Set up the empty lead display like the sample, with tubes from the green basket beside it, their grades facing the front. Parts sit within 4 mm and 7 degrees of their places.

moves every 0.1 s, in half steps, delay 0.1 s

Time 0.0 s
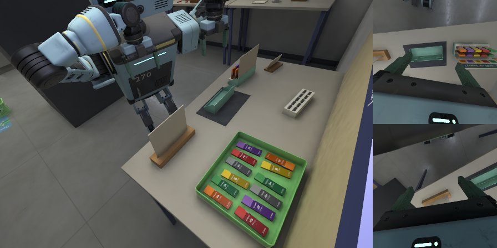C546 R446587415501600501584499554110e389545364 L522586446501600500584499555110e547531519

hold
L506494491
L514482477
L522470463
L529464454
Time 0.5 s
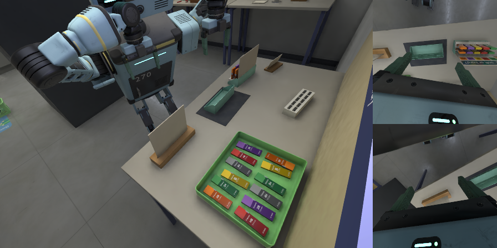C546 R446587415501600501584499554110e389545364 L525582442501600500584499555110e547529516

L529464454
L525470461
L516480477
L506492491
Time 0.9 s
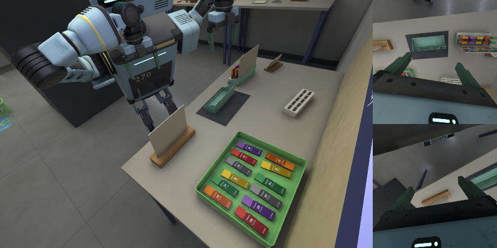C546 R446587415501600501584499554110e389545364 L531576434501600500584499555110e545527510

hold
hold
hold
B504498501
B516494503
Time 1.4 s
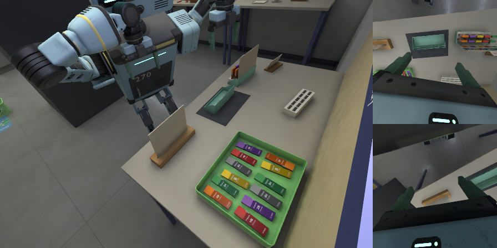C546 R446587415501600501584499554110e389545363 L531576434501600500584499555110e545527509

B530488505
L503504488 B543483507
B550481509
B551481510
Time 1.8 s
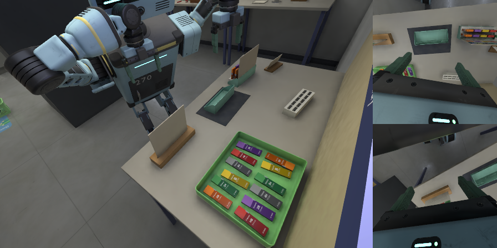C546 R450587401501600500583499555110e396545345 L534576421501600500583499556110e548527494

B546482509
B537485507
B524491504
hold
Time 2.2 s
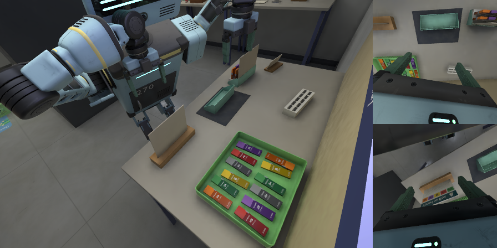C546 R457587380501600501582499558110e402545327 L541576402501600501581499558110e552527479

hold
hold
hold
hold
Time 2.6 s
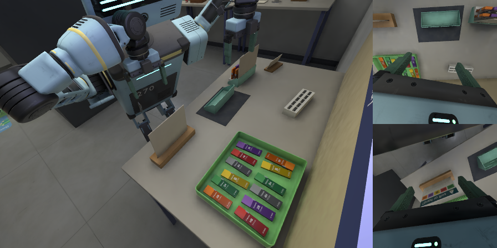C546 R457586382501600500582499558110e402545328 L540576404501600500581499558110e552527480

hold
hold
hold
hold
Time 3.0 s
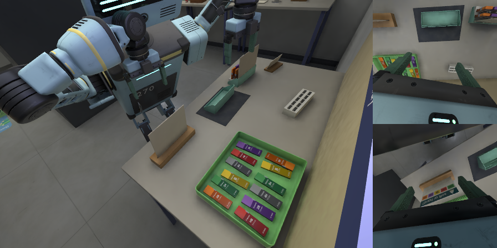C546 R457587382501600501582499558110e402545328 L541576404501600500581499558110e552527480

hold
hold
L502500501
L505498503
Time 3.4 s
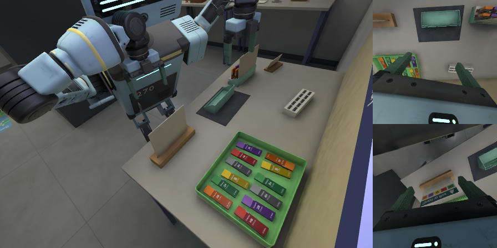C546 R457587381501600501582499558110e402545328 L541576403501600500581499558110e552527480

L512496507498500499500
L520492510497498497500e497498518
L526490513e494496521
L529490516497498497500e494498523
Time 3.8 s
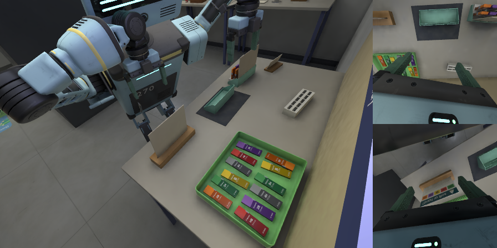C546 R457587381501600501582499558110e402545328 L545574405502600499581499559110e551527483

L536488520495498497500e496502530
L541486525495498497500e497504534
L546486531495498497500e496506538
L550486536495498497500e495508542
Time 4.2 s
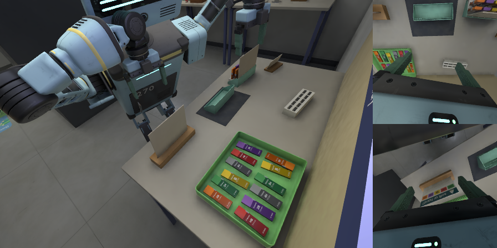C546 R457587381501600501582499558110e402545328 L553571411505600495580500560110e551528490

L551486541495498495500e494510544
L554488545495498497500e493512548
L556490548493500496500e493516550
L556492552493500496500e494520552
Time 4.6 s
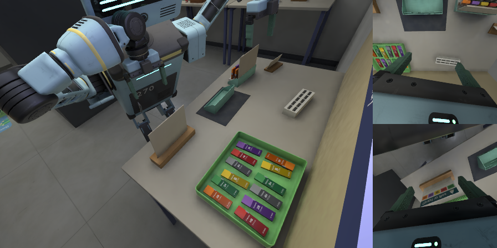C546 R457587381501600501582499558110e402545328 L565569421507599490579500561110e549531501

L557494557492500498500e494526552
L556498561494502498500e495528550
L554506562494502500500e497534551
L554512562492504500500e497538549
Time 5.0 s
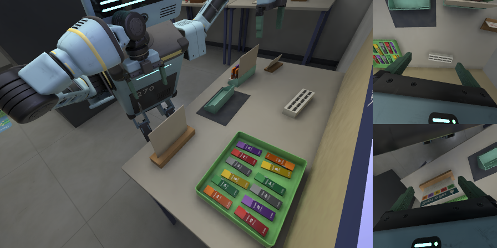C546 R457587381501600501582499558110e402545328 L578569435508598483580504560110e548537512

L552520561494506500500e500544548
L546524560493508502500e501546542
L543530555493510502500e502548538
L540538550493512502500e506552533
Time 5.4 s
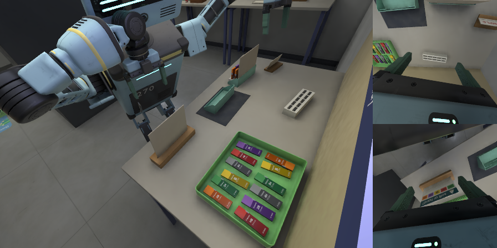C546 R457587381501600501582499558110e402545328 L587574447505597478583508555110e549548522

L536544545493514502500e509556527
L534550536495516503500
L530554527495520505500
L524554519495522505500e514556508
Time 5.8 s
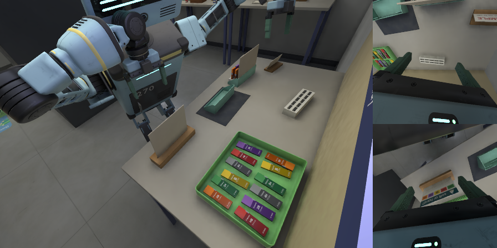C546 R457587381501600501582499558110e402545328 L595586456498596472590514541110e551560527

L520556510495524503500e518558501
L518556501496526501500e523556492
L517554492496530499500e522554489
L513552483498532499500e524546481
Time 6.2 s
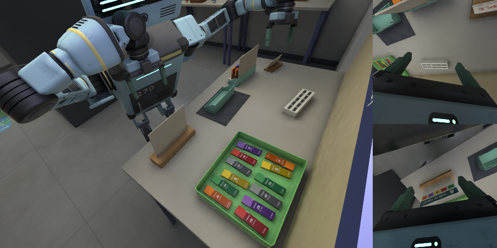C546 R457587381501600501582499558110e402545328 L599596456492595470596516524110e555572526

L509550475498532499500e525540476
L508544471499532498500e526534472
L504538468499534496500e527528470
L505532464502534494500
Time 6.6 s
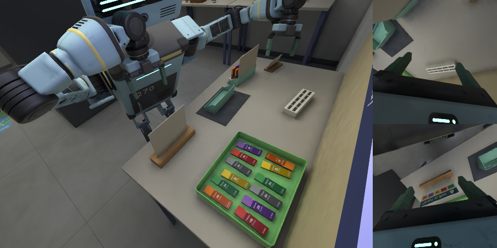C546 R457587381501600501582499558110e402545328 L601607449485595472599514496110e560580520

L504528462502534494500
L504524462502534494500e522514463
Re499496502 L503518464502534492500e520504462
Re499498502 L503512464505534491500e518498463
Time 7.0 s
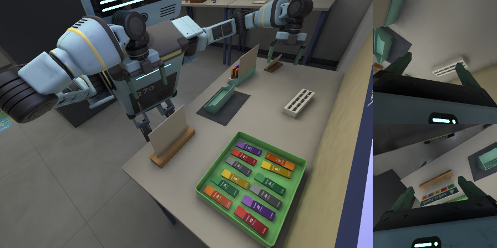C546 R457587381501600500582499558110e402545328 L602612441483596478595510472110e565583512

L503504464505534489500e520496462
Re498500499 L503500466505532489500e516490463
L506500470507528489500e515490467
Re498500499 L507496473507526489500e511486468
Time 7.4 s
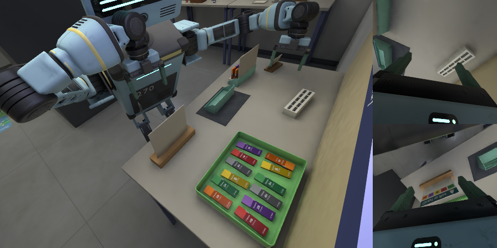C546 R457587381501600501582499558110e402545328 L603612434487598486587505451110e569581504

L506494477507526489500e508484471
Re500500500 L505490481505524489500e506482477
L507490483507520489500e504480478
L508488486507518489500e503482480
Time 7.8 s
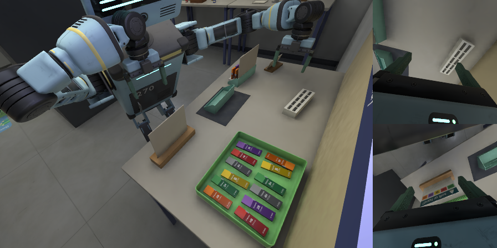C546 R457587381501600501582499558110e402545328 L604611430492599492578502438110e571577498

L507488489506516491500e502482484
L506490491506514491500e502484486
L506488493506512493500
L506490493503510495500
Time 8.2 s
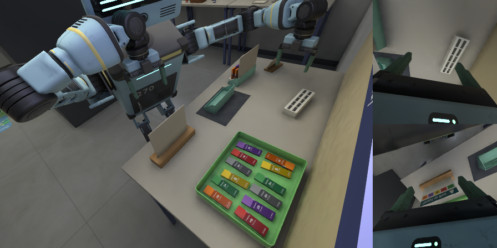C546 R457587381501600501582499558110e402545328 L606608428497600498570501429110e571574494

L505492495503508495500
L503494497503506495500
L501496498503504497500e499490498
L501498498
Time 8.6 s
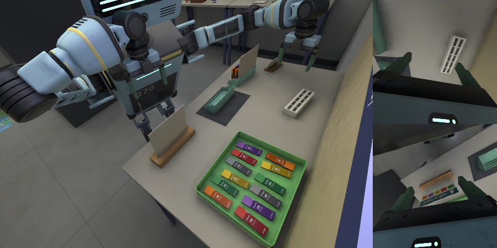C546 R457587381501600501582499558110e402545328 L606607428500600500568500426110e572572493

hold
hold
R483500471500504500460 L514518479500500500464
R462502440500510500460 L531538454
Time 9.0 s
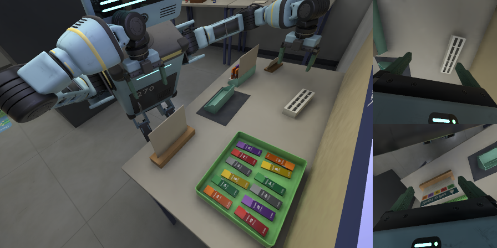C546 R454586378501600500583499556104e400546327 L609609425500600500567500426102e572572491

R451502419500514500460 L540552434500500500500
R448502414500514500460 L544556429
R448502416499514502460e409532490 L540552436498500499500
R448502416499514502467e412530497 L532542451
